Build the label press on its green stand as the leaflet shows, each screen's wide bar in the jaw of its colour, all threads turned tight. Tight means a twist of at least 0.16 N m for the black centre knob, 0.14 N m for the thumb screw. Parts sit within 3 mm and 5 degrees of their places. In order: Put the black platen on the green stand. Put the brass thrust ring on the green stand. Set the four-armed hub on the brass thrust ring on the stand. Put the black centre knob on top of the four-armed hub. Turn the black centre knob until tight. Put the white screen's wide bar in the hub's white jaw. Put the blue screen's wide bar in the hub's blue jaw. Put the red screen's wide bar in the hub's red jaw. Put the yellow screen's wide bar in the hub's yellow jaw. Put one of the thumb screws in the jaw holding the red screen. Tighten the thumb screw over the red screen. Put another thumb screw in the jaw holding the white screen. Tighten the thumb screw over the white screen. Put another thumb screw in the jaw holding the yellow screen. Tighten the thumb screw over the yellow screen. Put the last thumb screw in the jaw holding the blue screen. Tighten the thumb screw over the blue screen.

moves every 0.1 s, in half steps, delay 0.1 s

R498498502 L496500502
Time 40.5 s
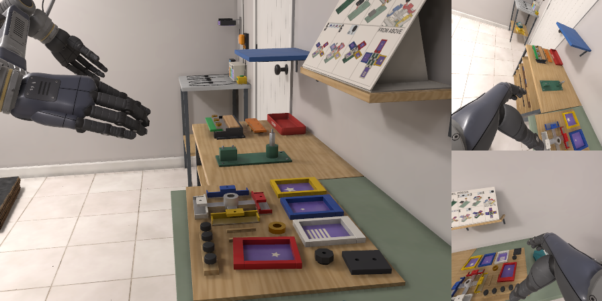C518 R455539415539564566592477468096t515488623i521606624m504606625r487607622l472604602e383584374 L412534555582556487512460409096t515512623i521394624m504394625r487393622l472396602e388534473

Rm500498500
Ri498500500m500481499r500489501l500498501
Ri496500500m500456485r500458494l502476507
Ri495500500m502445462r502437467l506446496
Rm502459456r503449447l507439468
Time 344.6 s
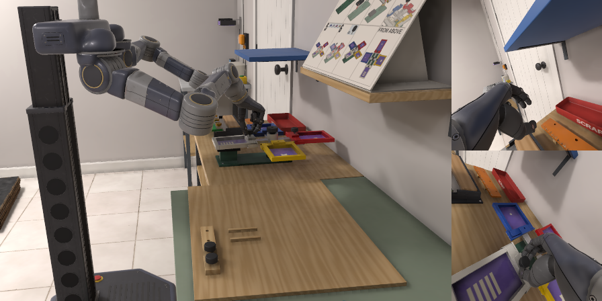C518 R518602625499600500590501544019t514531624i523566625m507564625r490541557l478541552e480564536 L507589737555575537485553416034t515477624i524429625m507429625r490459566l479461560e414538736

R500498500500612500500r499501499
R502498500500612500500e519496608
R502500498498612500500
R502498498498602500500t502508498i500498499m500497499r500501500
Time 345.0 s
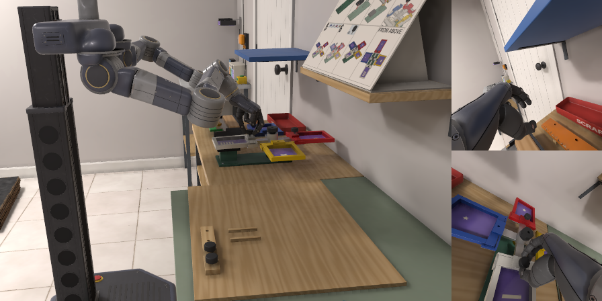C518 R518601625499600501594501465019t514530624i523564625m507563624r490542556l478542551e484564557 L506589737555575537485553416034t515477624i524429625m507429625r490459566l479461560e414538736

R500500496498564500500t501503499i500500499m500499500r501500500
R500500496t501500500i500502500m500501500
R502500496500492500500t501499500i500503501m500503500e503492492
R502500496500468500500t501498500i500504501m500504500r499500500e504492469
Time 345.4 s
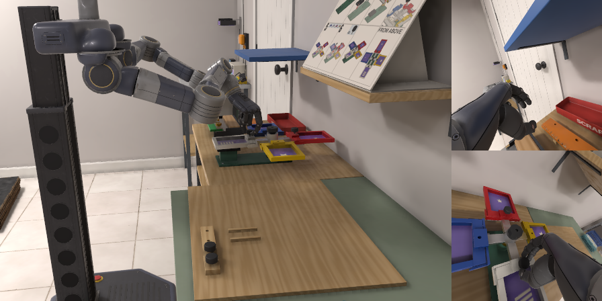C518 R518601625500600501582500443023t513528624i523566625m507564625r491542556l478542551e484564564 L507589737555575537485553416034t515477624i524429625m507429625r490459566l479461560e414538736

R500500496498434500500i500501500
R498500496500408500500e497500410
R498500496500396502500
R498498496500394502500e484498401
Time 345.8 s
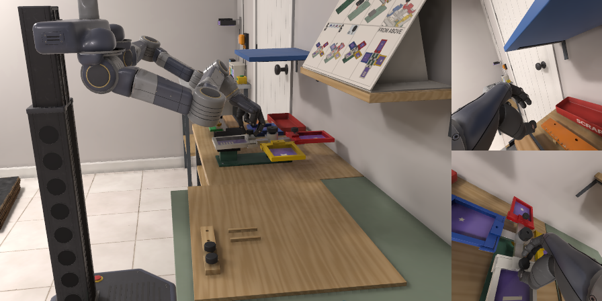C518 R519602625500600500600500500026t514526624i523567625m507568625r490542556l478542551e483564547 L507589737555575537485553416034t515477624i524429625m507429625r490459566l479461560e414538736

R498498496500392500500
R498498496502394500500t500499500i500501500m500501500r500500502l500499502e477498424
R498498498502402500500r501497503l501498503e483486442
R500498498502408500500t501498500r500499506l501497503
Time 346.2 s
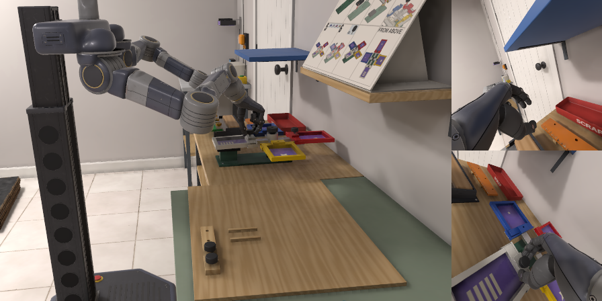C518 R518602625500600499572501570027t514526624i524568625m507568625r490541558l478541553e479562531 L507589737555575537485553416034t515477624i524429625m507429625r490459566l479461560e414538736

R500498498502412500500l501498503
R502498498502414502500l500500502
R500498500502414502500r500500501
R500498500500408500500l500501501
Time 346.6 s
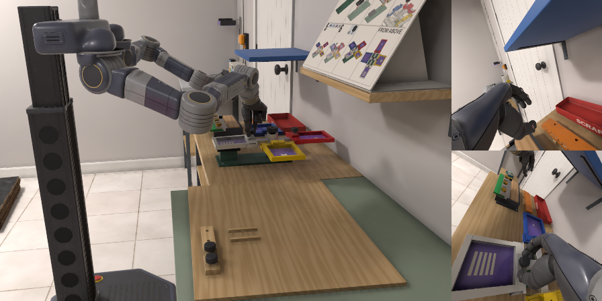C518 R519602625499600499515501599029t515525624i524569625m507569625r490541563l478539556e480563533 L507589737555575537485553416034t515477624i524429625m507429625r490459566l479461560e414538736

R498498498500400500500t500504501i500497501m500496501r500500503l501500504e526484567
R498498498502396500500
R498498500502404500500t500504500i500502500m500501500r500500503
R498498500502442500500t500506500
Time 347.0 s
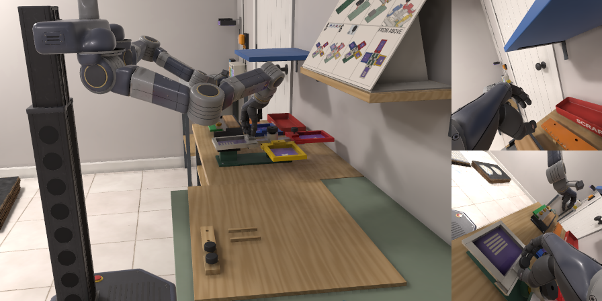C518 R519602625499600500445500583024t515528625i524567626m507566626r490541566l479539560e485559549 L507589737555575537485553416034t515477624i524429625m507429625r490459566l479461560e414538736

R498498498500480498500t500502499i500498499m500498499
Rt500506498i500493499m499494499r500500499l500500499
Rt501509497i499491499m499492498r500500497l500500497
R500500496500512500500t501508498i499495500m500494499
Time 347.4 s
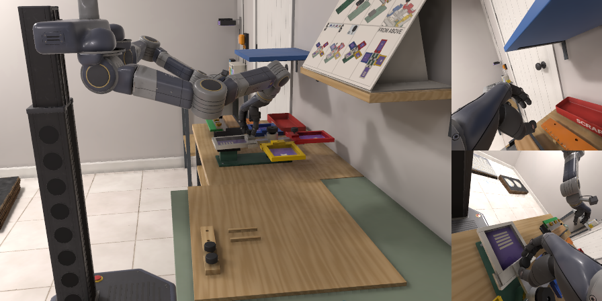C518 R519601625500600500437500578020t515530624i524565625m506565625r490540565l479539559e486558552 L507589737555575537485553416034t515477624i524429625m507429625r490459566l479461560e414538736

R500500496500550500500t501508498m500496499r500500497l501500497e490514449
R500500496500588500500r500500497l501501497
R499500494500602500500t501509498e473520413
R498500496502600498500t501511497i500495498m500495498r500500497l500500498
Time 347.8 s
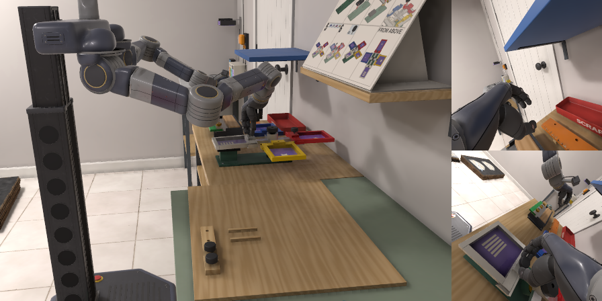C518 R519601625500600499486501599019t515531624i523565626m506565625r490540561l479540555e482561537 L506589737555575537485553416034t515477624i524429625m507429625r490459566l479461560e414538736

R498500498502592498500t501512497i499494498m500494498r500500497l500500498
R498500500502588500500l500500498
R498498500500586502500r500501497l500501498e495500489
R498498500500586502500
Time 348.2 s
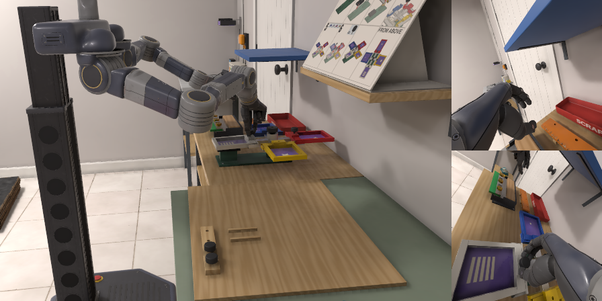C518 R518602625500600499550501586019t515531624i523564625m506564625r490540558l479540553e479562530 L507589737555575537485553416034t515477624i524429625m507429625r490459566l479461560e414538736

R498500500500588500500
R498500500500594500500r500501499l500501499e519494542
R500500500500600500500
R500500500500606500500
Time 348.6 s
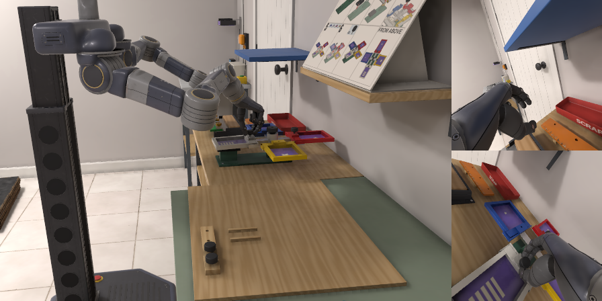C518 R518602625499600500594501535019t514531624i523564625m506564625r490542556l478541551e482561538 L507589737555575537485553416034t515477624i524429625m507429625r490459566l479461560e414538736

R500500500500610500500r499501499e522496600
R500500498498612500500
R500498498498612500500t503511497i500496499
R500500498498584500500t501505498i500498499m500498499
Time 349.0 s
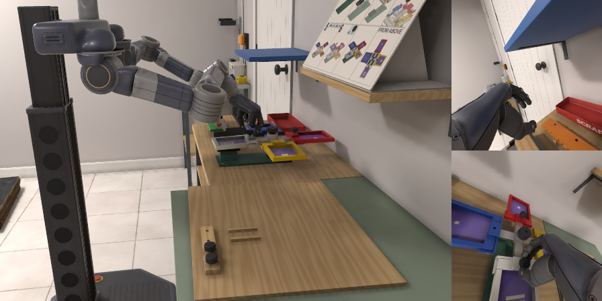C518 R518602625500600501589501455019t514530624i523564625m506564625r490542556l478542551e485562560 L507589737555575537485553416034t515477624i524429625m507429625r490459566l479461560e414538736

R500500498498542500500t500500499i500501500m500501500r501500500
R499498494498506500500t500499500i500502500m500502500e501494508
R499498494500480500500t501498500i500504500m500503500e504492481
R500500496500450502500t501497500i500504500m500504500
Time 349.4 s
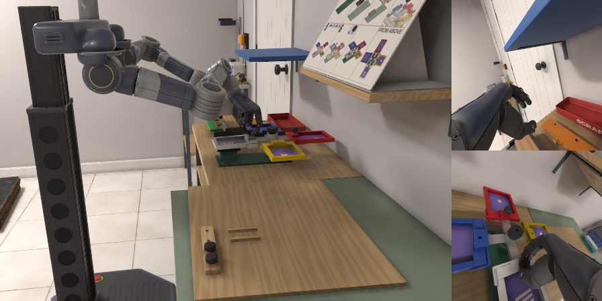C518 R519601625500600500584500446023t514527624i524566625m506566625r491542556l478542551e485562563 L507589737555575537485553416034t515477624i524429625m507429625r490459566l479461560e414538736

R498500496500420502500i500502500e500496421
R498500496500402500500
R498498496500394500500t500499500r500499504l500499503e486498399
R498498498500394500500i500501500r499499503
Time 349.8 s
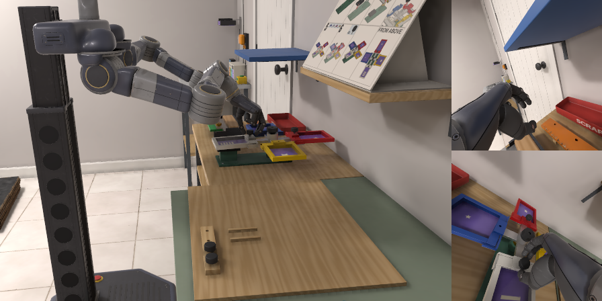C518 R519602625499600499599501510028t514525624i524568625m506569625r491542557l478541552e484561544 L507589737555575537485553416034t515477624i524429625m507429625r490459566l479461560e414538736

R498498498502394500500r499498507l501498506e476498416
R498498498502398500500t501499500e480488434
R500498498502408500500r500500504l500500503
R500498498502414502500r500500502l500500502e493494479
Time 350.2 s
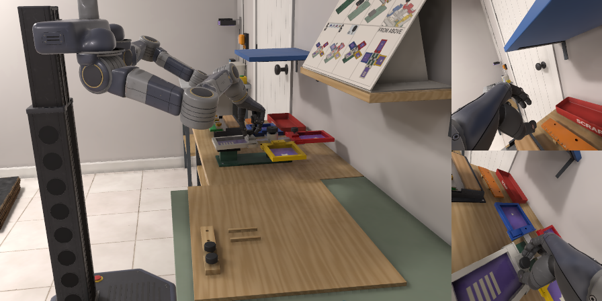C518 R518602625500600499566501575030t515524624i524569625m506569625r490540564l479539557e480559530 L507589737555575537485553416034t515477624i524429625m507429625r490459566l479461560e414538736

R500498498502416502500r500500502l500500502
R502498498502416500500r500500502
R500498498500412500500
R498500498500408500500
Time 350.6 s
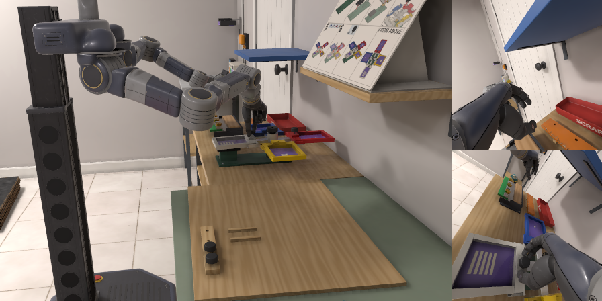C518 R519602625500600499508501600030t515524624i524569625m506569625r490540566l478539559e480561533 L507589737555575537485553416034t515477624i524429625m507429625r490459566l479461560e414538736

R498498500500402500500t500504500i500497500m500495500e525488574
R498500500500396500500
R498498500502414500500m500495500
R498498498502456500500t500503501i500497501m500501500
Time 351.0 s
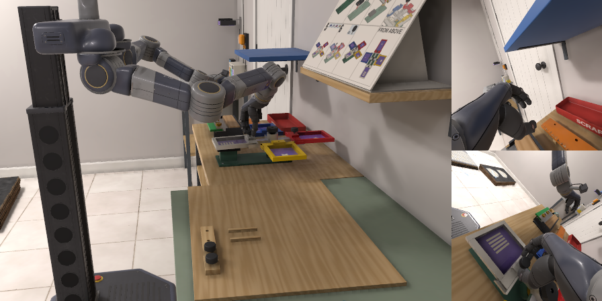C518 R519602625499600500442500581023t515527624i524566625m506564625r490540566l478539559e486558550 L507589737555575537485553416034t515477624i524429625m507429625r490459566l479461560e414538736

Rt500498500i500497500m500502500
R498498496i500496500
hold
R500500498500520498500t500509498i499496499m500496499
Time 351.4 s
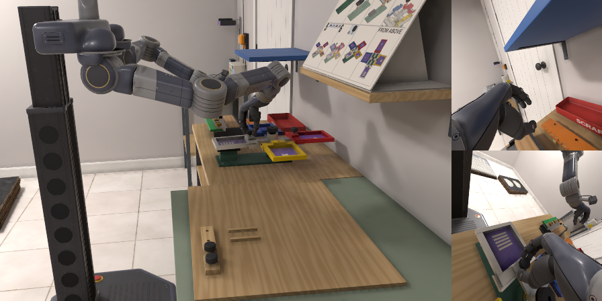C518 R518601625500600500438500578024t515526624i524564625m506566625r490540566l478539559e486557552 L506589737555575537485553416034t515477624i524429625m507429625r490459566l479461560e414538736

R500500498500564498500t501520495i499492497m499491497r500500497l501500498e488514437
R500500496500594500500t503528491i498488496m499488495
R499500494502600500500t503522493m499491496r500500497l501500497
R500498496502596500500t504523492i497486495m500489495r500500497e478500434
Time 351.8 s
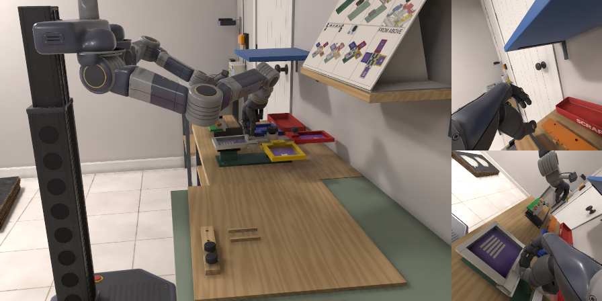C518 R519602625500600499491501600017t514531624i524564625m506563624r490540563l479540557e481561536 L506589737555575537485553416034t515477624i524429625m507429625r490459566l479461560e414538736

R500498498500592500500t504525490i497484494m500488495l501500498
R498500498500588500500t504527489i497483494r500500497l500500498e491492473
R498498498502586500500l500500498
R500498498502584500500r500501497l500500498
